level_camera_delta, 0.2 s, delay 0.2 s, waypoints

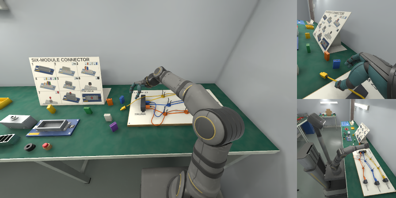R -90 381 471, -46 84 -27, -55 -4 84, 52, tips 13 7 105, 18 71 105, 4 72 105. Base. Camera 475, 0 66 75, 100 0 0

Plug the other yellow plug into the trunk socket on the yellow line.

R464516491501492492501t500499500i500501500m500500500 B500500500
